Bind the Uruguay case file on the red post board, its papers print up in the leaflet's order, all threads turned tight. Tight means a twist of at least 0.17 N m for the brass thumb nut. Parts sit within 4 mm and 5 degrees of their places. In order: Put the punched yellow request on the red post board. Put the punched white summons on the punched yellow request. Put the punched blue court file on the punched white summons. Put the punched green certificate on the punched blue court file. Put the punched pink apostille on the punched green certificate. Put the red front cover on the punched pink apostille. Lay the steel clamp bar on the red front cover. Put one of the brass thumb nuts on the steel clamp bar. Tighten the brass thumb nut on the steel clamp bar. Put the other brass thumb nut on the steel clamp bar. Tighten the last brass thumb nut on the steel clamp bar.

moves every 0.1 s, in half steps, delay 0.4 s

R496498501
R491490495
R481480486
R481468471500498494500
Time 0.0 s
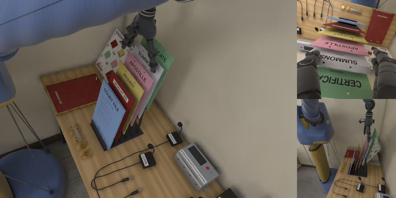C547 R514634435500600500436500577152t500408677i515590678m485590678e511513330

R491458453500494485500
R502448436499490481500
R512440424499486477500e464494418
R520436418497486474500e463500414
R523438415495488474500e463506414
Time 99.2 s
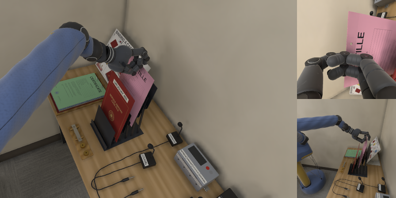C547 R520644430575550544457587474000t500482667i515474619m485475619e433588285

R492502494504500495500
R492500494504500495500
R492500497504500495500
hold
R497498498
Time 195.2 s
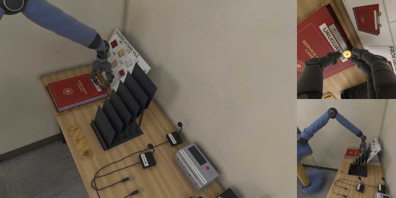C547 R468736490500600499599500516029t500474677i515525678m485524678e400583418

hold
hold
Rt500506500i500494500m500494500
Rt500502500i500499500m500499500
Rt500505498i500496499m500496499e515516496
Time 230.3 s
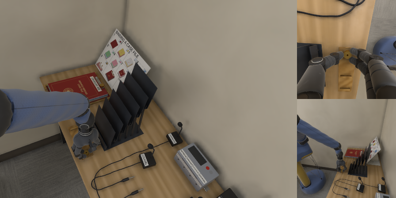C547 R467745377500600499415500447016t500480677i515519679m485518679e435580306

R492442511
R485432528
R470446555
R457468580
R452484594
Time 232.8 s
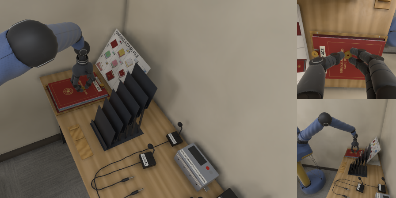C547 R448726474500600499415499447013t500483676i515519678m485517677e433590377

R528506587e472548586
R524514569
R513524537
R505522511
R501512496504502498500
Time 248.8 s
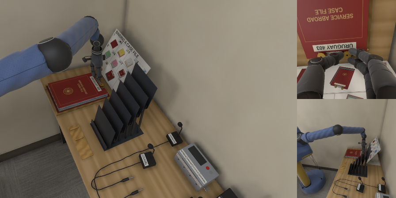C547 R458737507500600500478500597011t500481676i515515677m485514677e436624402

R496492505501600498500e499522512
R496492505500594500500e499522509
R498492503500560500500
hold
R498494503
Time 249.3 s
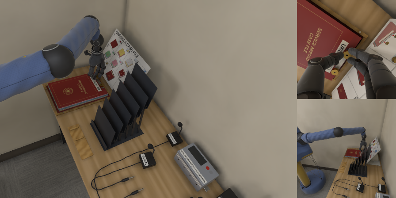C547 R458737507500600499565500576011t500481676i515514677m485514677e438629401

hold
Rt500511496i500495498m500495498
Rt500504499i500498499m500498499
R498492503t500499500i500501500m500501500e491494513
Rt500498500i500502500m500502500
Rt500497499i500504500m500504500
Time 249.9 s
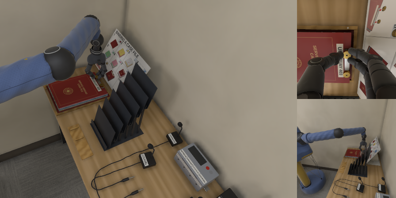C547 R458737507500600499588501548011t500481676i515514677m485514677e438631401

Rt500497499i500505500m500505500
Rt500496500i500507501m500509501
Rt500498501i500506501
hold
R497490498
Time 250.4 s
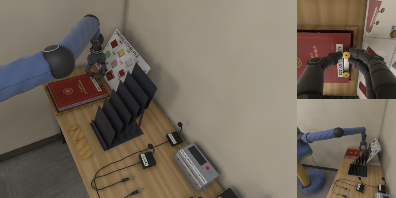C547 R458737508500600499587500548019t500476676i515518677m485518677e438629402

R497484498500494500500e491490509
R497480498500460500500i500501500
R498478496500422500500
R500484497502402501500
R500492497502400501500
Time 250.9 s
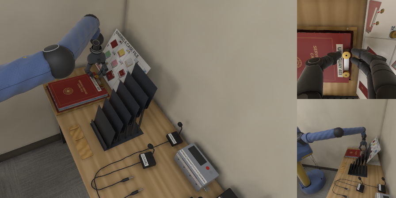C547 R458736508500600499587500550027t500474677i515523678m485525678e437628401

R500496497502398501500
R498496499501398498500e488490513
R498496499501398498500
R498496496500400500500
R500496497502400501500
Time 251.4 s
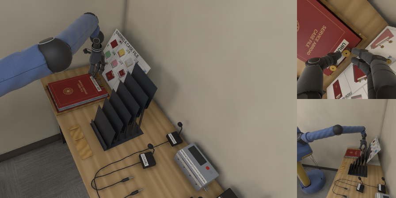C547 R458733507499600500521501598028t500474677i515524678m485525678e435621402

R498496499502398501500
R500496497500396500500
R498494499501394498500
R497496498503394500500e483482517
R498496499502394501500
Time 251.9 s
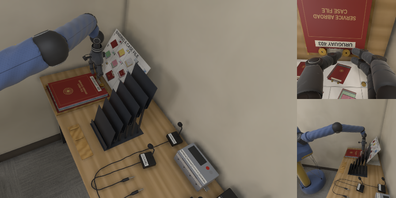C547 R458733507500600500441500581028t500474677i515524678m485525678e433616403

R498496499500392500500
R496496499500396500500
R496496499502406501500
R500496497502414501500e485492514
R500494497503410500500e489496512
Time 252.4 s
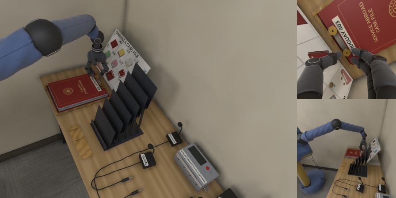C547 R458733508500600500400500495028t500474677i515524678m485525678e428608405

R497496498503398500500
R496496499502388501500
R494496498502386501500
R497496498502384501500
R498496496502384501500
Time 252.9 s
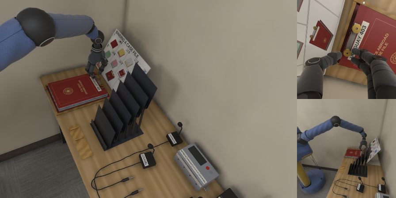C547 R458733508500600500450500414028t500474677i515524678m485525678e421600409

R498496496503384500500
R496496495503384500500
R498496496502384501500e466494530
R498498496502384501500
R499504494502390501500
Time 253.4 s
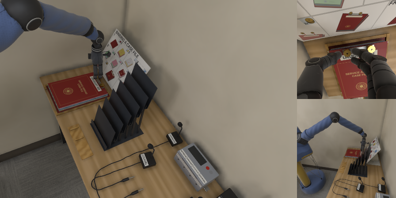C547 R458733508500600499552499414028t500474677i515524678m485525678e410591415

R498508496502398501500
R497508498502412501500e491518523
R500508497502448501500e511522508
R500508497e519524501
R500504497500498500500e512520504
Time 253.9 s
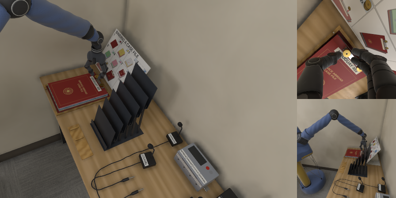C547 R458734508500600499600500492028t500474677i515524678m485525678e401587420

R497498498
hold
hold
hold
Rt500505500i500496500m500495500
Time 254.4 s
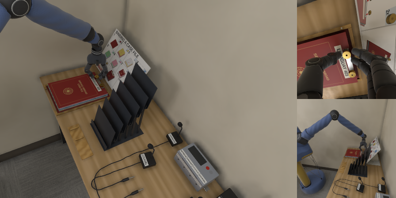C547 R458737508500600500597500524028t500474677i515524678m485525678e400588422

R497498498i500490500m500489500
Rt500505500m500494500
R497496498500508500500t500505500i500496500m500495500
R497496500500548500500t500503499m500498499
R497496500501590498500t500508497i500495498m500493498
R498496499500612497500t500513494i500490496m500488495
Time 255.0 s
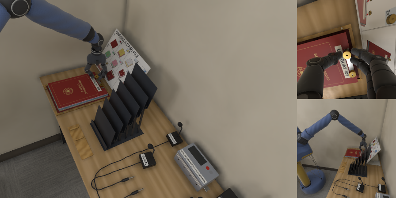C547 R457737508500600499597500524018t500478677i515519678m485518678e400588422

R498494499498616499500t500515493i500489495m500487495
R499494502498616499500t500515494i500488496
R497494500498616499500i500489496e547546482
R497492500498616499500i500490497
R498494499498616499500
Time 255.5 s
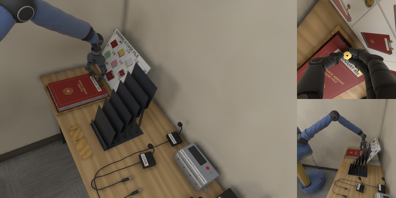C547 R457737508500600500595500470013t500481676i515517678m485516678e406590418

R498494499500616497500
R497492498500614497500
R497492498500614500500
R497492500500612500500
R497492500500610500500
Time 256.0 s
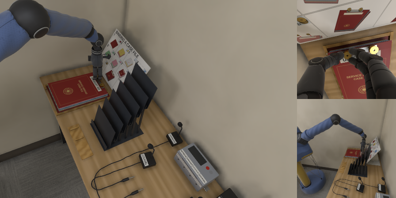C547 R458737508500600500518500402012t500482676i515515677m485516678e418598412

R496492499498610499500e522550501
R496492499498608499500
R497492500500606500500
R494492501500604500500
R494492501500604500500
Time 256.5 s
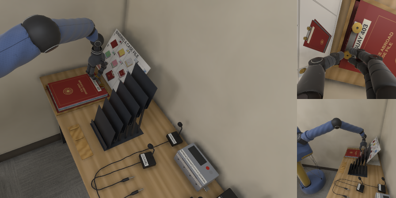C547 R458737508500600500418500443012t500482676i515515678m485516678e428609406

R496492502500604500500
R496490502500604500500
R496492502500602500500e508536506
R495492504500600500500e507536507
R495490504500600500500e505534511
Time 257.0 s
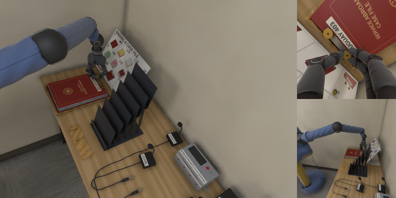C547 R458738507500600500404500528012t500481676i515515678m485515678e432616404

R495490504501600498500t500514494i500492496m500491496
R495490504501600498500
R495490504500600500500
R496490505500600500500
R496490505500602500500t500516494i500492497
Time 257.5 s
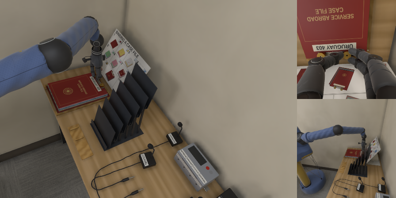C547 R458738507500600499476501597012t500481677i515515678m485515678e436625401

R496490505501600498500e500526510
R495490504501596498500e501526508
R495490504500564500500
hold
hold
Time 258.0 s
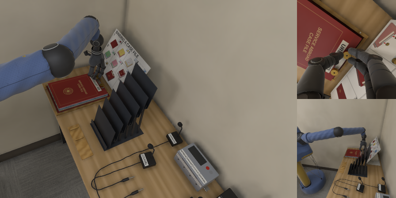C547 R458738507500600499564501577012t500480677i515514677m485515677e438629401

R498490503
Rt500512495i500494498m500492497
Rt500505498i500498499m500497499
Rt500499500i500501500m500501500e491496513
Rt500498500i500502500m500502500
Rt500498500i500503500m500503500
R497496500501500498500t500497500i500505500m500504500
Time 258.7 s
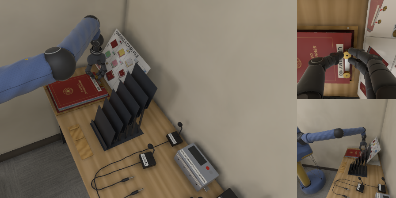C547 R457738507499600499588501548012t500480677i515514677m485515678e438631401

Rt500495500i500507501m500507500
Rt500496499i500506500
Rt500499499i500505500
hold
R497494498
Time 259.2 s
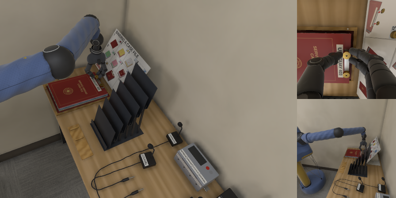C547 R457737508500600500588500548020t500476677i515518677m485519678e438630401

R497490498
R497484498500496500500e491492513
R500480497500462500500e487480515
R498480496500424500500e486478512
R498484496500404500500e487482511
